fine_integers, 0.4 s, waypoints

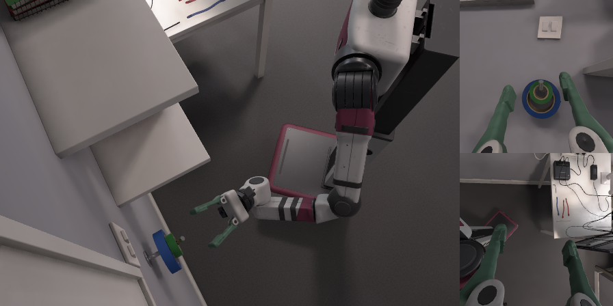R 252 -294 1381, 39 15 -91, 47 -88 6, 100. L 331 586 1105, 48 75 46, 68 -65 34, 80. Camera 210 741 2081, 11 -35 -93, -96 -27 -1
25237,-29375,138070,-29324,-7450,-6543,10000,33063,58586,110457,-10844,-9091,-22108,7965

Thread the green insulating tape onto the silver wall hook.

25275,-29366,138083,-29318,-7447,-6550,10000,31198,56957,111209,-10760,-9032,-22144,7964
